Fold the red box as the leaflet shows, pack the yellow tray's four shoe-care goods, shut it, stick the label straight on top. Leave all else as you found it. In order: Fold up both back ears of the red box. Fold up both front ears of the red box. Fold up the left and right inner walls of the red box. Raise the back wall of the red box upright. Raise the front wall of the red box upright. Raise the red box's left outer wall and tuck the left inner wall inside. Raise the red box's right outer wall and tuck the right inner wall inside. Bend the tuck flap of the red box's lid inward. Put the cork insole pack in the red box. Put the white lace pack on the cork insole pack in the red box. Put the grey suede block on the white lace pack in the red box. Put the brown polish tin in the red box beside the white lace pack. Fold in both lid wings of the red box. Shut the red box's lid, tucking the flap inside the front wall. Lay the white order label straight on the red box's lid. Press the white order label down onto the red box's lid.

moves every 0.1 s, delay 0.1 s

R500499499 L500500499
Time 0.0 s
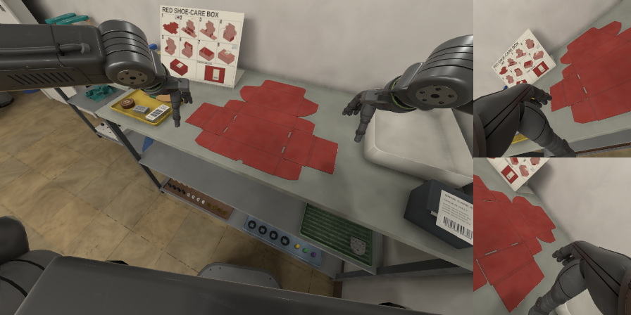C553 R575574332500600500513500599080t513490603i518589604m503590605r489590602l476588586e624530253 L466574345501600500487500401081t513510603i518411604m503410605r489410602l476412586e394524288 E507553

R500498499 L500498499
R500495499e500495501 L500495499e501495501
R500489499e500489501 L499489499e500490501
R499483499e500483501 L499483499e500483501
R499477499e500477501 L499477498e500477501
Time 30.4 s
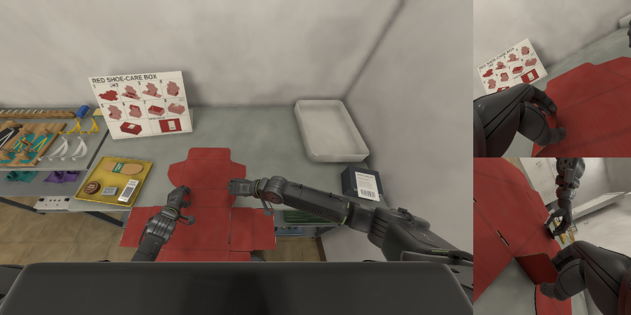C556 R501665319480590538402478500017t512523604i518553606m503553606r489555602l477556592e594607269 L452669314520593531520528406030t513482604i517439605m503439605r490439602l477437592e427619208 E500556

R499500499t500504500i500494500m500494500r500495500l500494500
Rt500504500i500494500m500494500r500495500l500494500 Li500501500
Rt500504500i500494500m500494500r500494500l500494500
Rt500504500i500494499m500495499r500494500l501494500
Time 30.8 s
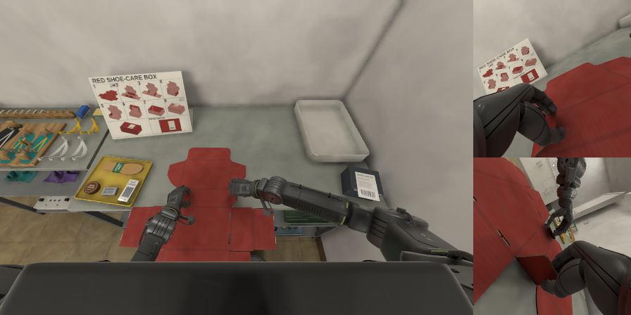C556 R501665319480590538402478500006t513528604i518546606m503546606r489549602l476549592e593608269 L452669314520593532520528406030t513482604i517439605m503439605r490439602l477437592e427619208 E500556

Rt500505500i500496499r500494500 Lt498498500
Rt500502500m500499500l500496500
Rt501509497i499494498m500498499r500494500l500495500
Rt502517493i499489496m500495498
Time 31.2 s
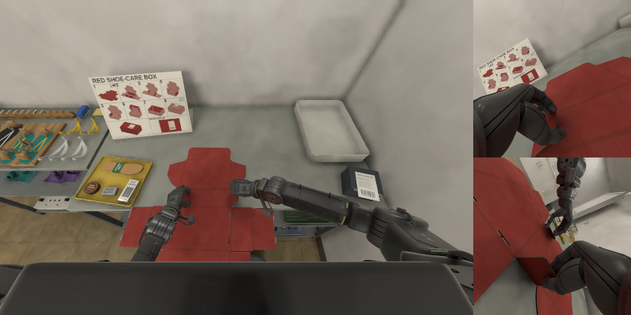C556 R501665319480590538402478500001t513530605i518544606m503543606r489542603l477544592e593608269 L452669314520593531520528406030t513482604i517439605m503439605r490439602l477437592e427619208 E500556

R501499501t503523489i499486494m501493496 L501500501
R503498503r501495498 L503500504i501501500
R506498507t502523490i499485494m501492497 L505500507
R508498510m500493497 L508499509
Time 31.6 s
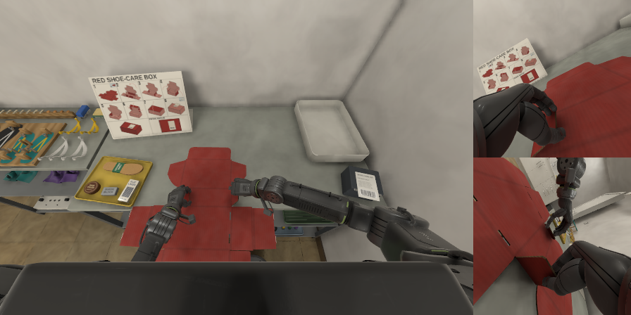C556 R501665320480590538402478500000t513532604i514542605m504542605r489539603l477540592e594607270 L453669315520593531520528406030t512482604i518439606m503439605r490439602l477437592e428619209 E500556

R511499513 L511499512t499499500
R513499515 L513499515
R515500517 L515500517i499500500
R516499519 L516499519
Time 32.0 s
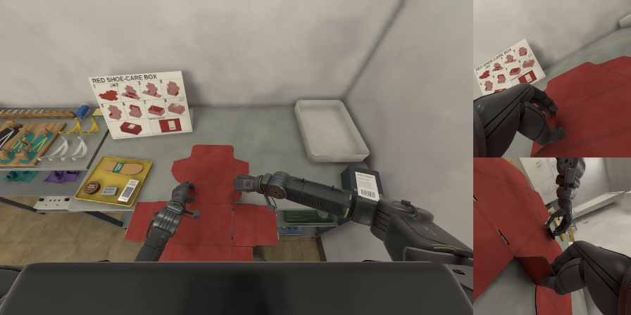C556 R504665323480590538402478500000t514531604i518542605m504541605r489538603l477540592e595604273 L456669318520593531520528406029t512481604i518440605m504439605r490439602l477437592e430621212 E500556

R517499520 L516499520t501500500m500500501e509508521
R517499520 L516499520i500499500e505507523
R515500517 L514499517e501505522
R512500514 L511499514t500501500e500504518
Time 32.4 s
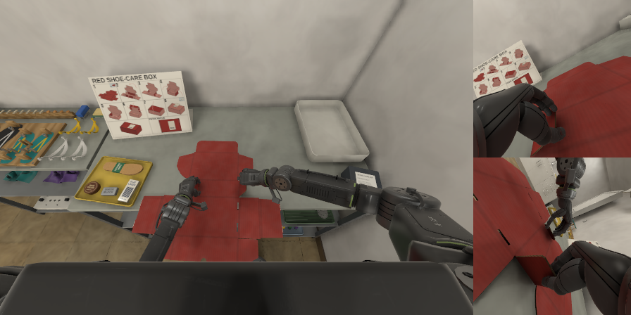C556 R510665330480590538402478500000t514531604i518542605m504541605r489538603l477540592e597599278 L462669326520593531520527406029t512481605i518440605m503439606r490439602l477437592e434624218 E500556

R507499508 L507500508e499502512
R504499504 Lm500501500
L501499501
Rt500523489i498487494r501497498
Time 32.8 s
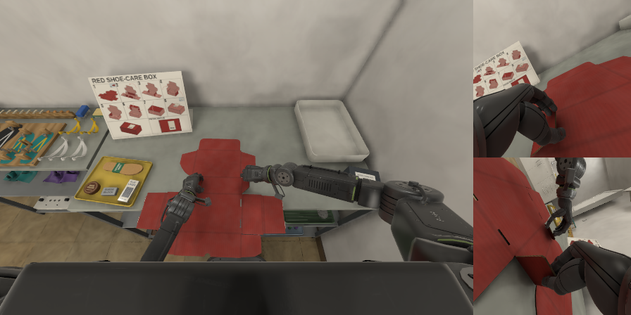C556 R512665333480590538402478500000t514531604i518542605m504541605r489538603l477540592e598596280 L464669328520593531520527406030t512482605i518440605m503439606r490439602l477437592e434625223 E500556

hold
L500500499
Lm500500499
hold
R500499499 Li499499500
hold
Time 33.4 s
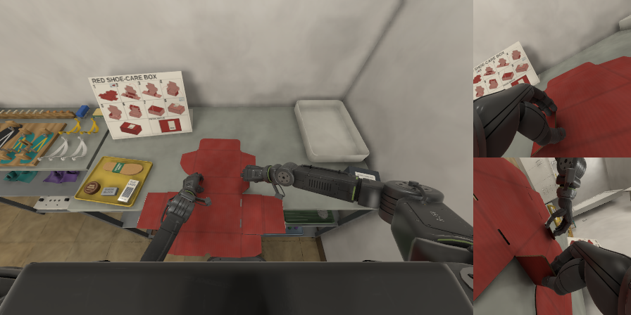C556 R512665333480590538402478500000t514532604i519542606m504541605r489538602l477540592e597596281 L464669329520593531520528406030t512482605i518439605m504440605r490439602l477437592e434625223 E500556

hold
R502499501 L501500501
R503499504500501499500t499523490m500493496 L503500504
R507499509500501497500 L507500509e502503512
R510499514499502496500 L511500513500499500500e501503518
R514499519499502494500 L515499519e504504524
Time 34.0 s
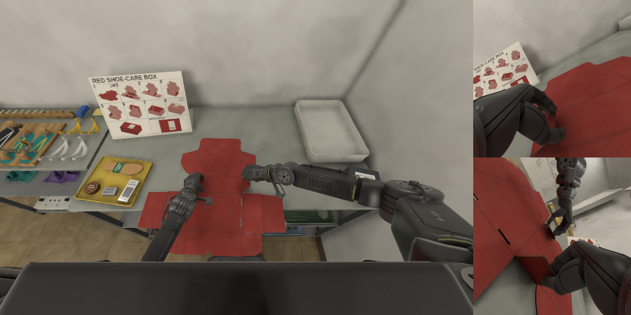C556 R513665335481590538402479501000t514531604i519542605m502541605r489538602l477540592e598595281 L465669330520593531520528406030t512482605i517439605m504440605r490439602l477437592e434625224 E500556

R516500524499503493500 L519499523e506504529
R519500529500503492500 L522499527500499500500e506503535
R521500532500503492500 L525499530e503501541
R524499534500503492500 L527499532500499500500i501500500e502499546
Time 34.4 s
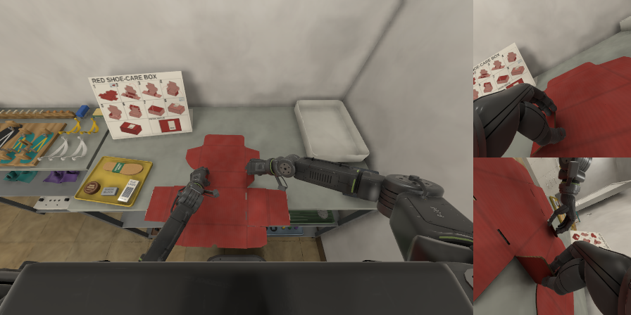C556 R519665342488592538401486504000t513531605i519542605m502541605r489538602l477540592e597593284 L471669337519593531521527406030t512482605i517439605m504440605r490439602l477437592e436626233 E500556

R526499535499503493500 L528499534m500500501e503497549
R527500535t499523489m503492495 L527499534500499500500e504495549
R526500535500500498500 L526499533e506492548
R525500533 L524499531500499500500e512492542
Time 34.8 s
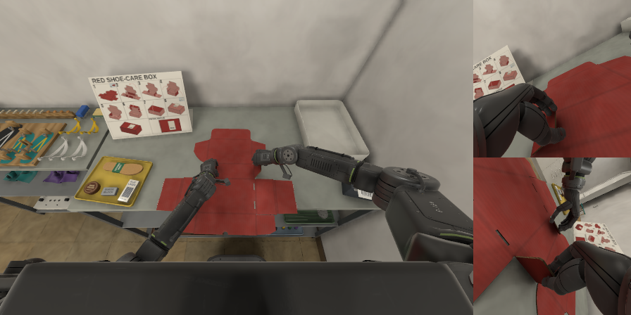C556 R526665352496593537400493506000t513531605i519542605m502541605r489538602l477540592e594591287 L479669346519593532522527406030t512482605i518439605m503439605r490439602l477437592e437626248 E500556

R523500530m498493496r501498499 L523499528i499500500e518493535
R520500526 L520499524500499499500i499500500e520494527
R517500521 L517499520
R513500515500500499500 L512499514
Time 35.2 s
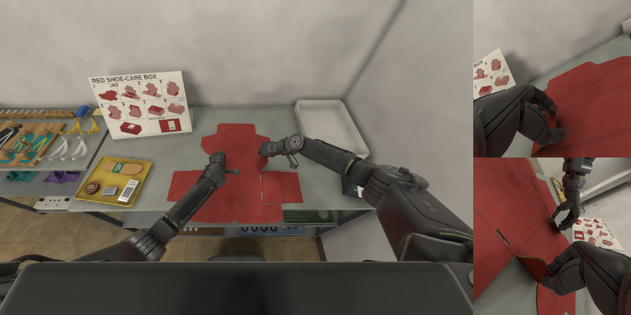C556 R534665362496593537400493505000t514531604i519542605m506542605r490538602l477540592e590593289 L487669357518593532523527407030t512482605i518439605m503440606r490439602l477437592e442624260 E500556

R508500510 L508499509
L504499504
hold
R500500500
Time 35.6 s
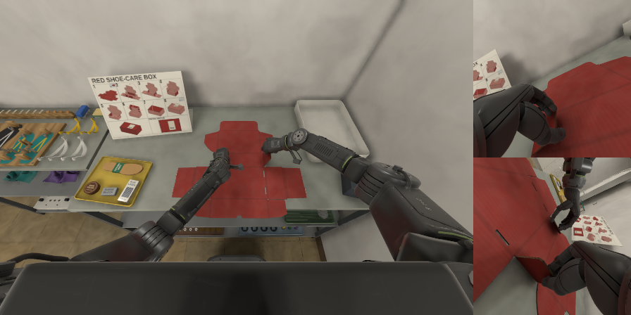C556 R538665368496593537400494505000t514531604i519542605m505542605r490538602l477540592e587593290 L491669362519593532524527407030t512482605i517439605m503439606r490439602l477437592e446622264 E500556

hold
hold
Li500501500
hold
L499500500
hold
hold
L499500500
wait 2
L501496498t500499500
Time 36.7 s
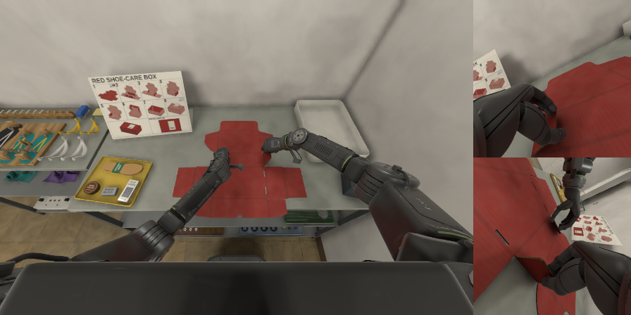C556 R538665368496593537400494505000t514531604i519542605m505542605r490538602l477540592e587593291 L491669362519593532524527407030t513483605i517440605m503439606r490439602l477437592e446622264 E500556

L503491497
L504483496i501500500
L503475495
L499465495i500499500e484497505
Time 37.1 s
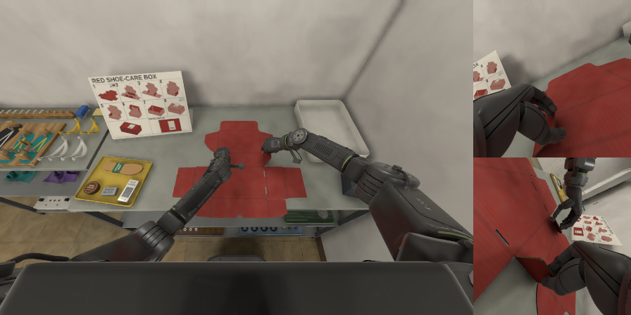C556 R538665368496593537400494505000t514531604i519542605m505541605r490538602l477540592e587593290 L492667362519593532524527407030t513482605i517440605m503439606r490439602l477437592e446622264 E500556

L496459495e479495508
L495467496e481495508
L497481497
hold
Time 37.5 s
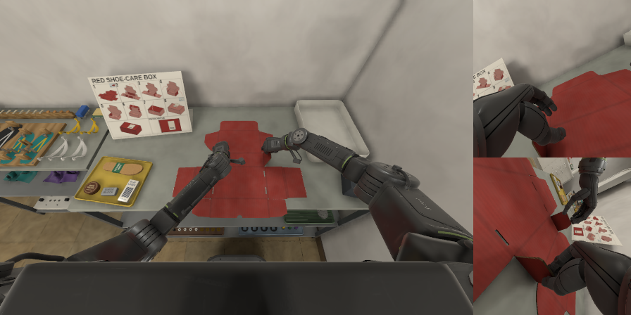C556 R538665368496593537400494505000t514531604i519542605m505541605r490538602l477540592e587593291 L491655360519593532524527407030t513482605i518439605m503439606r490439602l477437592e441622265 E500556

hold
hold
Rt499524489i498488495m499492496r501497498
hold
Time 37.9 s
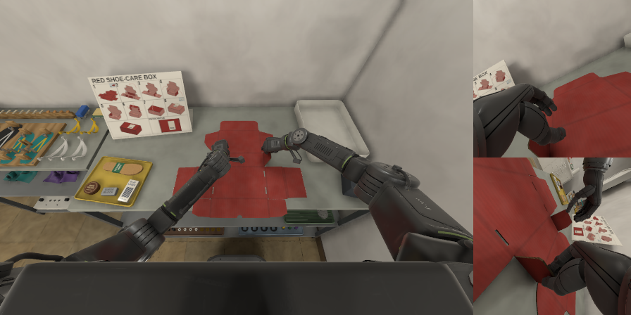C556 R538665368496593537400494505000t514531604i519542605m505542605r490538602l477540592e587593290 L491653360519593532524527407030t513482605i518439605m503439606r490439602l477437592e440621265 E500556

Rt499518492i499491496m499493496r501497499 L498499499
R500499499t500506498i503497499m500498499r500498500 L492499494
Rt501500500i503501500m500501500r499500500 L485498488
R500498499t501500500i502502501m501502501r500502500l500502500 L480498483500501500500
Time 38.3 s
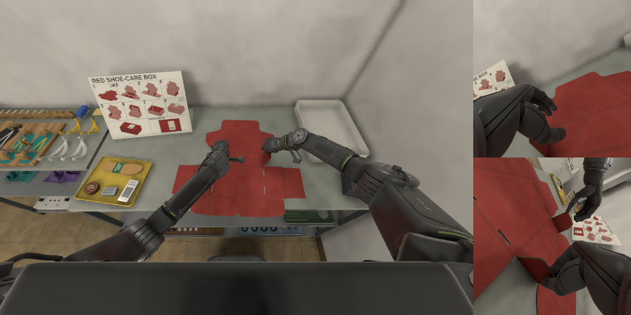C556 R538665368496593537400494505000t513530604i516541605m504541605r490538602l477540592e587593290 L491653360519593532523527407030t513482605i518439605m503439606r490439602l477437592e439621265 E500556

R499494498t500500499i501503500m501503500r500503500l500503500 L477497481
R501478496500502501500t500499499i501506501m501504500r500503500l500503500 L477498481
R503462492499505503500t499496499i501509500m501508500r500507500l500507500 L477498481499501500500
R508459484498511506500t499489500i501517499m500512500r500515501l500514500e539477488 L477498481
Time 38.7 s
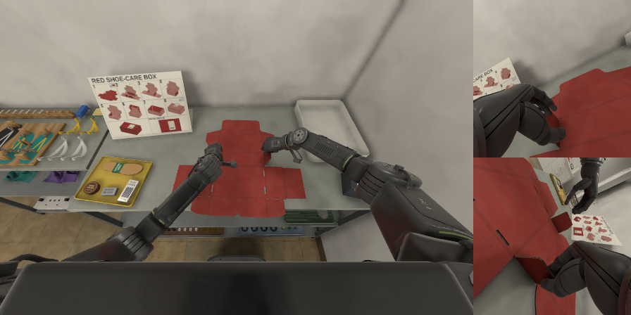C556 R538664368497593537400494505002t514528605i518543606m505543605r490540602l477542592e589592290 L485653355519593532523527407030t513482605i518439605m503439606r490439602l477437592e432622259 E500556

R512468477497516508500t499488500i500517499m499515500r500517500l500516500 L477498480499501500500
R514481471496519510500t499492500i499512499m498511500r500512500l500511500 L477499480500501500500
R514489470496520511500t500498500i499505500r500508499l500508500 L478499480500501500500
R514494471496521512500t500501500l500505500 L478501480500501500500e475494485
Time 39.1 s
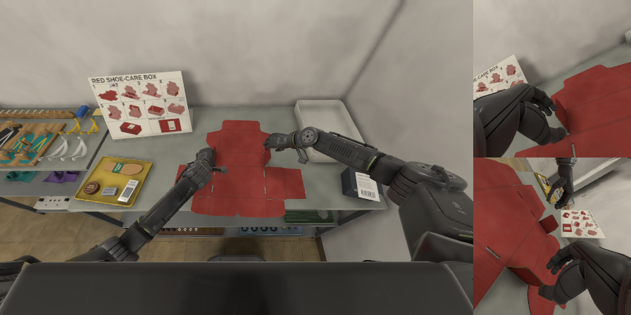C556 R542652362495593536403487521030t513517604i518560605m505558605r489557602l477558592e602585285 L476652348520593531522526406030t513482605i518439605m503439606r490439602l477437592e424622254 E500556

R513496472496521511500 L478502480e475493485
R512498473495521511500 L479503480499501500500e476492484
R510500473495521511500 L479503479
R508501474495521511500 L480504479500501500500
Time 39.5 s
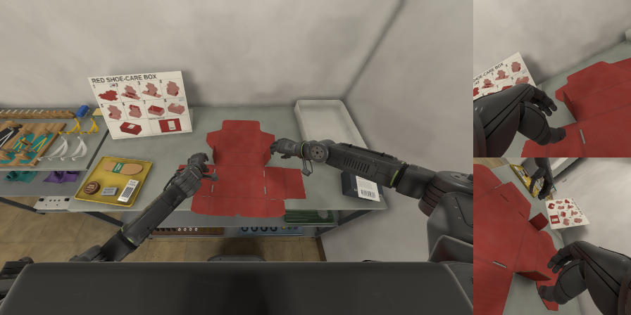C556 R546651354493594533411478541031t513517604i518561605m504560605r489561602l477563592e611581277 L470653343520593531521527406030t513482605i518439605m503439606r490439602l477437592e416619248 E500556

R508502475496521511500 L481507478
R509502478496522510500 L482508478
R511503479497522509500 L482509478
R511504480497522509500 L483509478
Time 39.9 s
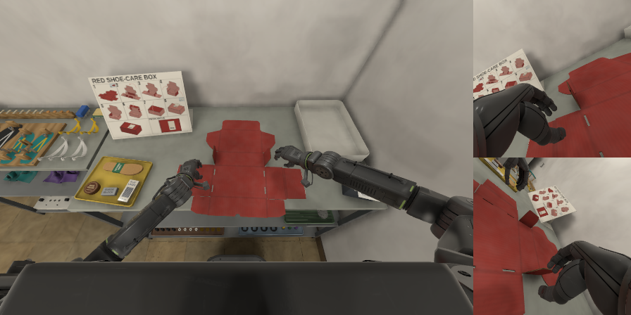C556 R549652345488595530429470564030t513518604i518561605m504560605r489561602l477563592e614588264 L463655335520593530520526406030t513482605i518439605m503439606r490439602l477437592e410617242 E500556

R510505480497522509500 L483510478
R509506481496523509500 L484511478
R509506481496523509500 L485512477
R509507481496523509500 L487513477
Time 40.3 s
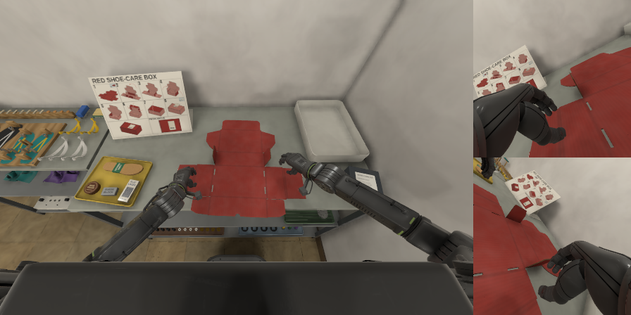C556 R552653339485594530450467580030t513518604i518561605m504560605r489561602l477563592e613598250 L458658329520593530520526406030t513482605i518439605m503439606r490439602l477437592e406615234 E500556

R509507481496522508500 L488514477
R508507481496522508500 L490516477
R508508481496522508500 L493517478
R508509479496522509500 L495518478501500500500e502498481
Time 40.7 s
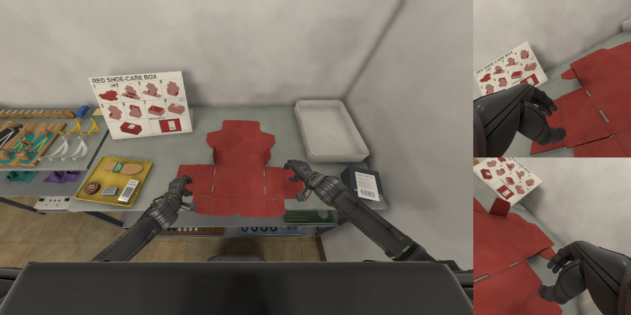C556 R555655334483594529472467590030t513518604i518561605m504560605r489561602l477563592e607606237 L454662322520593530520526406030t513482605i518439605m503439606r490439602l477437592e404613227 E500556

R508510478496522509500 L496518479
R508513475497522509500 L497513484
R507517472497522508500e463515458 L498507491
R506526465498518506500e463510455
